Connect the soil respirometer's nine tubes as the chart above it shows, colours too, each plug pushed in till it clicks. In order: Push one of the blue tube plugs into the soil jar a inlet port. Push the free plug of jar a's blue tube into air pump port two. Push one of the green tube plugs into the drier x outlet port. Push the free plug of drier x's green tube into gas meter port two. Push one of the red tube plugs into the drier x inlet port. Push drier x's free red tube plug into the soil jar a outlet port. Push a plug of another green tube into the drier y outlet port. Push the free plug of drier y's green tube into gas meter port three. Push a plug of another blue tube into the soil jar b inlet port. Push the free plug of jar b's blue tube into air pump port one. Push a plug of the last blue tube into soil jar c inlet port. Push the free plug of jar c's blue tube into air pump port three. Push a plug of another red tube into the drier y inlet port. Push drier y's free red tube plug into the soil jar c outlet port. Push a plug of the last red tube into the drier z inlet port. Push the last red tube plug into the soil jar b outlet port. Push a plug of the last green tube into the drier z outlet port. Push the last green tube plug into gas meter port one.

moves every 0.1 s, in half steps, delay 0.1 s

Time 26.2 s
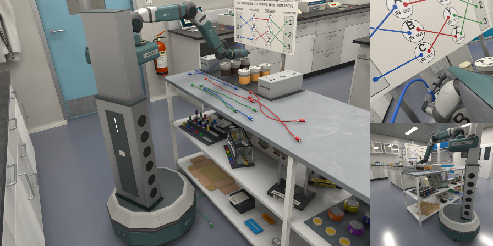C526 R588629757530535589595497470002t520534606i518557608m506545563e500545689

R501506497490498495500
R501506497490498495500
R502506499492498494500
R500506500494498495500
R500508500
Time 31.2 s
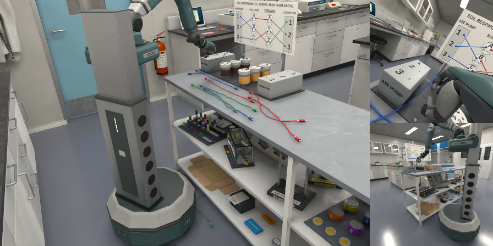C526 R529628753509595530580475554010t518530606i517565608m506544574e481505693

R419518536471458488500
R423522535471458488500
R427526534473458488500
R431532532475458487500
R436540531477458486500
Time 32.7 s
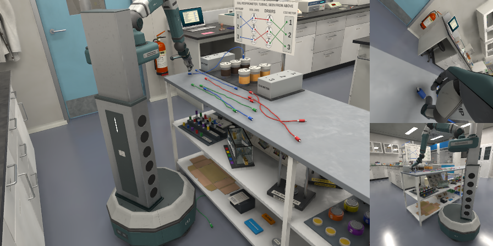C526 R498654767526597495517500599010t518530606i517565608m506544574e468520712

hold
hold
R500510500500500500500
R499518498
R501522497
R502520499
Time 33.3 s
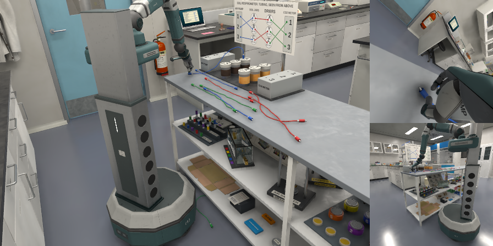C526 R497657766525597495517500598010t518530606i517565608m506544574e468522713

R500520500
R500516500
R500512500
R500508500t500505500i501494500
R500504500
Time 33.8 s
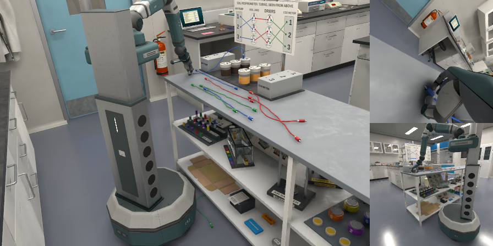C526 R498661767526597495517500598010t518530606i518565608m506544574e469526714

R499504498
R499504498i500496500
Rt500498499i500499499
Rt500499499i500498499m500500497
R499504498501502502500t500501499i500498499
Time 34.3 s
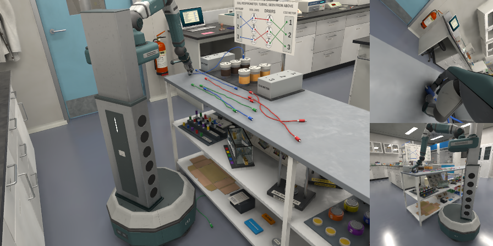C526 R498661767526597496517500598003t518533606i518559607m506544574e469527714

R499502498501510508500i500498500m500500497
R501502497502518514500m500500497
R501504497506526519500m500500497
R501504497507532523500t500502499i500498500m500500497
R501504497510536524500
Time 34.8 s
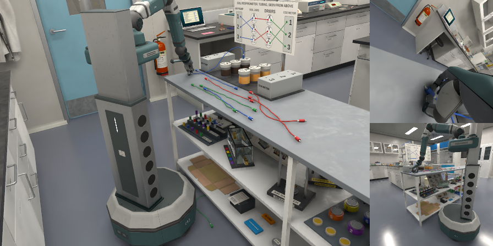C526 R497662767516599496530499596003t518533606i518558607m507544569e469527714

R503504497512538525500
R503504497512538525500
R501504497514538525500
R499504498517538522500
R499502498519538521500
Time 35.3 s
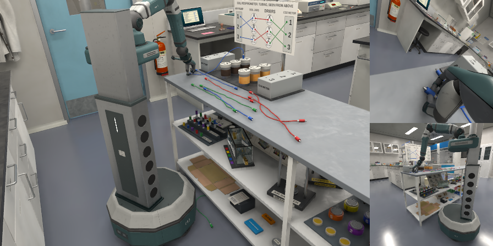C526 R497662767493600505561500580002t518534606i518558607m507544567e471527713

R501502496521538521500
R501504496523536520500
R499504498525536519500
R499504498529534518500
R499504496531532518500
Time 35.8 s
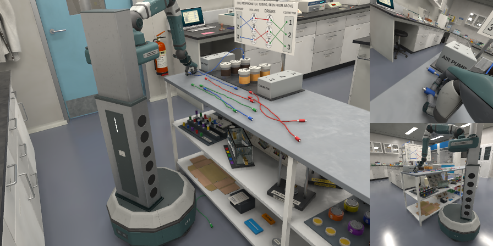C526 R496662767480593530584500555002t518534605i518559607m507544567e472529713

R499504496533530517500
R497504499534528514500
R497504499533524513500
R497504499530518509500
R499504498523514507500
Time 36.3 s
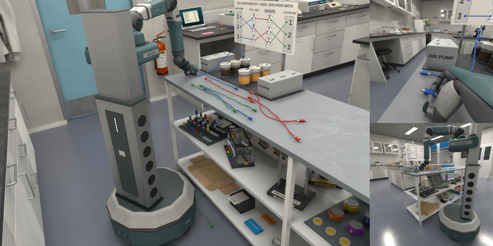C526 R496661768480577561595500531002t518534605i518559608m507544567e473536714

R499502498514508504500
hold
hold
hold
R500500500t501504499i501494497
R500496500t502510496i502489494
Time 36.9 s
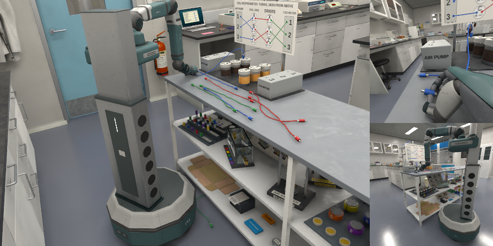C526 R496661768482569571597500525002t518534605i518559608m507544567e474540714

R500486500t502514493i503485491m500500498
R498474501t502511495i502489494m500500497
R498458501498496494500t501506497i501494497
R500440500494492487500t501505498m500501498
R500420500491486480500m500501498
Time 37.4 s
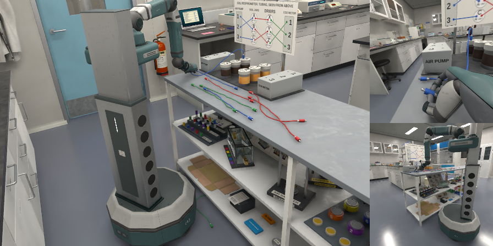C526 R496656768482569570597499526001t518534606i518557607m507544565e473535714

R499404503487480473500
R499392503485476465500t500507497
R501386502484474461500t501508496i502492496
R508388504484476461500t501510495i502490495
R515392508484476461500t501512494i502489494
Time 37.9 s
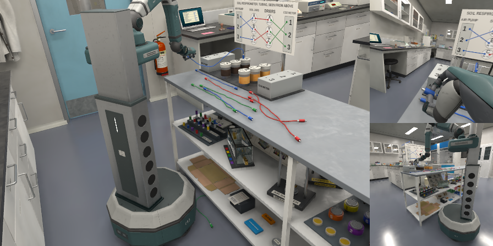C526 R496630768491581558586477545002t518534606i519557607m507545563e468510706

R529398512481478460500t501511495i501490494
R545404515480480458500t501506497i501494497
R563410520480482458500i501495497
R574418523480484458500
R586428525481486460500i501493497
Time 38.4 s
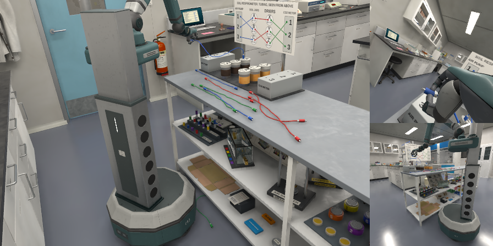C526 R507603771515589543562458566002t518534606i518557607m507545563e463490693

R592438525480488462500t501508496i502492495
R594444525480490462500t501510495i502490494
R589454524479488460500t501511494i502489493
R583470522477486459500t501513493i502488493
R574488523477486459500t501514492i503487492
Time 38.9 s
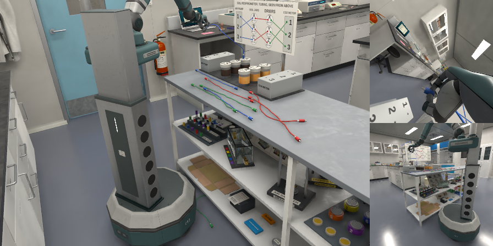C526 R532586777543585530537454581002t519534605i519557607m507545563e466489689

R563514520477486459500t501514493
R549534516477484459500t502515493i501485492
R536554514477484459500
R524568511477484461500
R515576508478486465500
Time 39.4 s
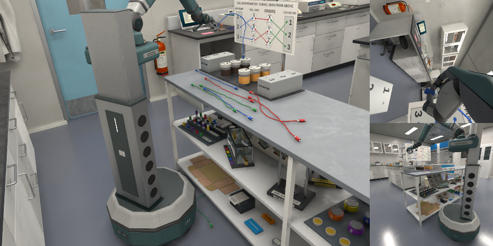C526 R549591782569569520508465593001t518535605i519557607m507545563e473500695

R508576506482486468500t501511495i502489494
R504570505483488472500t501507497i502492496m500501499
R502566506484490476500t501506497i502493496
R501562504487492479500t501507497
R503556503490492480500i501493496
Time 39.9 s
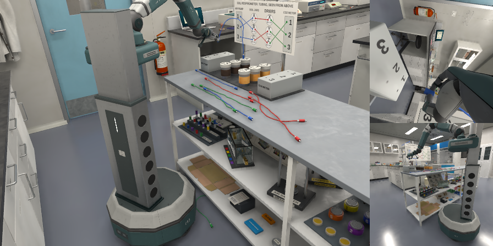C526 R552610784584550519488483598002t518534606i519557608m507546562e479516703

R503548503490494482500
R501544504491494486500
R499538504493496490500
R501534502496496493500
R500528500499498496500
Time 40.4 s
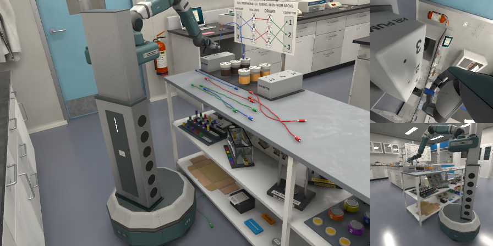C526 R553622785590539520481494598002t518534606i519557608m507546562e481528706

R500522500
R500518500
R500512500
R500506500
hold
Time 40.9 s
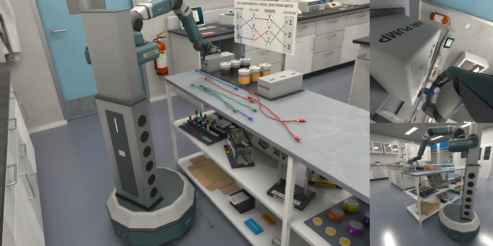C526 R553628785591537520480495598002t518534606i519557608m507546562e482533707

hold
hold
R498502501503498495500
R496506501505498490500
R496510501506498492500
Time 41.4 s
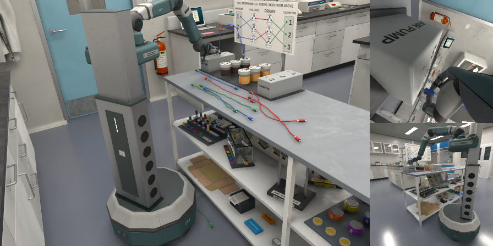C526 R553629785591535521480495598002t518534606i519557608m507546562e482534708

R498510501505500494500
R499510498
R499508498500500500500
R500510500498502507500t501508497i501491495m500499501
R502512499498502513500t502510496i501489494
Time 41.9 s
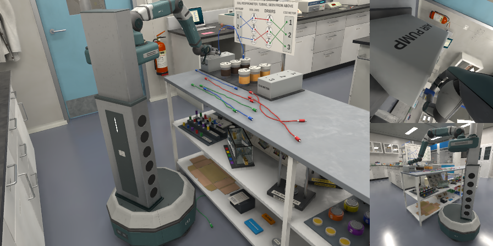C526 R553631785592532522479493598002t518534606i519557608m507546562e482538708

R501512497498504515500t503512495i502488493
R499514496497504516500t503513494i503487492
R499516496497504518500t503515493i503486491
R499516496498504515500t503515492i503485490
R501520496499502511500
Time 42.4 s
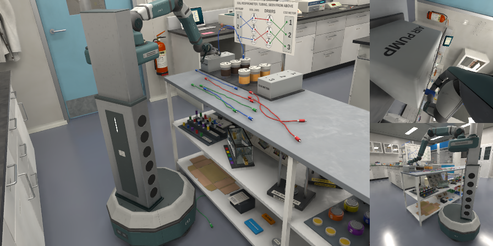C526 R553632785588544519483491598001t517535606i519557607m507545563e482536708

R501524496499502504500
R500528494
R499530492499500503500
R498526492501502502500
R498528492
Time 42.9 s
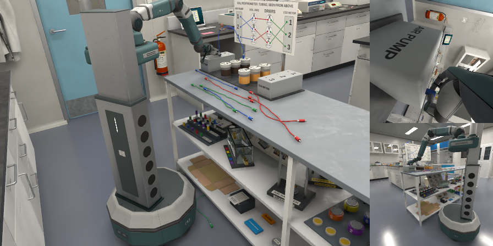C526 R553633785587546519485489598000t516536605i519558607m507545563e482537708

R498528492
R498528492
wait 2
R499518496494498502500
R497510499492498501500
R497506499492498501500
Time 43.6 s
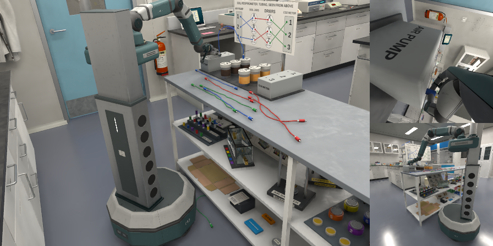C526 R553633785586547518485489598000t516536605i519558607m507545563e482537708

R497502499494498500500t502511494i501488494
Rt500504498i500496498
Rt499499500i500501500
Rt499497501i500503500
Rt500495500i501504499
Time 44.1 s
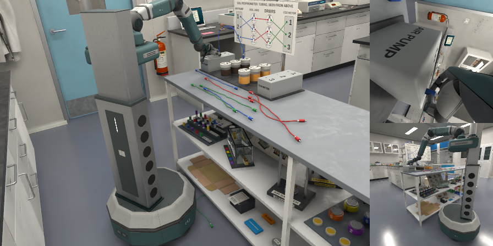C526 R553633785586547518484492598003t516535606i518560607m507545563e482535707

Rt500496500
Rt500498499
Rt501499500i500501501m500499504
R498498501i499501501m500499506
R487492498500498500500t501499501m500500506
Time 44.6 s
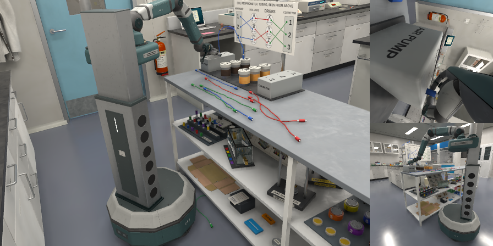C526 R553634785586547518484493598009t516530605i519563607m507544565e482535708

R473484494m500500506
R459476482500496500500m500500505
R448472468501498504500i499501500m500500504
R441470445503504516500
R439472425507512529500
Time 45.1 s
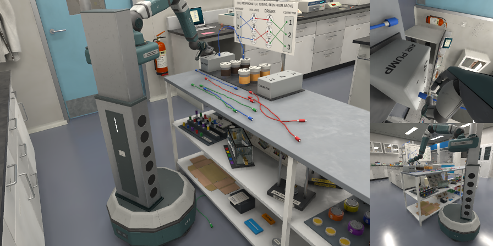C526 R542628780585549519483491598010t517530606i518564607m507544573e479526707

R441474412510518539500
R443476405509522543500
R446482404509526543500
R450490402509528543500
R455500403509530543500
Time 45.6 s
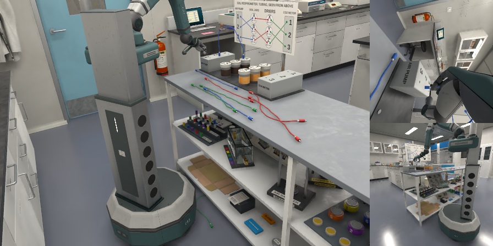C526 R525623755565575511506480598010t517529606i518565607m507544574e475505699

R459506402509532541500
R462512401508534537500
R465518402510536537500
R470522405509538535500
R471528408508538533500
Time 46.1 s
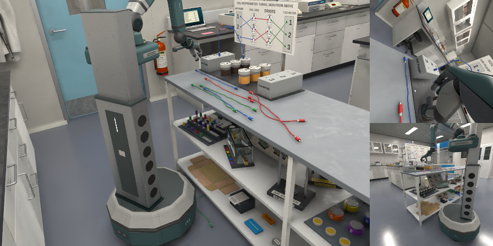C526 R513626729536593504543480588010t517529606i518565607m507544574e474495690

R472532417508538531500
R474538424508538531500
R478546436509536529500
R480552450508534525500
R485554465505528523500
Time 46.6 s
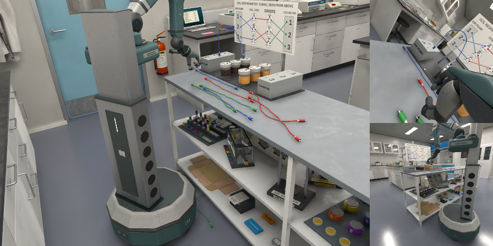C526 R504637709509599505575490566010t517529606i518565607m507544574e481498686

R488554476504522520500
R490550482504518513500
R494544487503514510500
R496536493502508506500
R497530497501504504500
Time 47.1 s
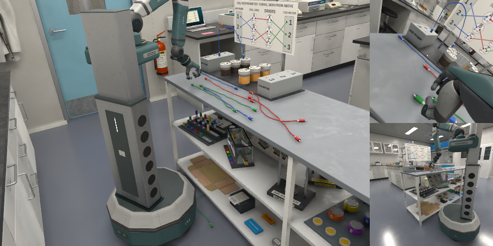C526 R501650704496600508586499551010t517529606i518565607m507544574e489510688

R498524501
R500518500
hold
hold
R500500500
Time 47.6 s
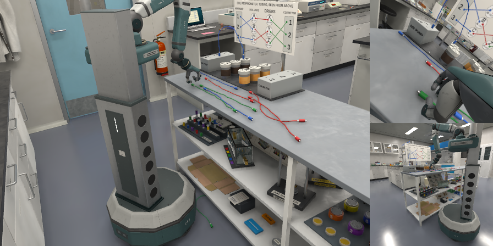C526 R501655704495599509587500550010t517529606i518565607m507544574e491516690

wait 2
R499508503
R499518503500498500500
R499522503
R498522501
R498518501
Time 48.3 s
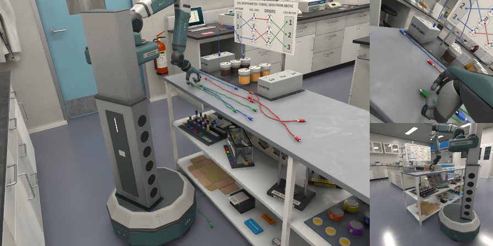C526 R500658704495600508586500551010t517529606i518565607m507544574e492519691

R500514500
R500512500
R500510500t501505500i501496500
hold
Ri500496500
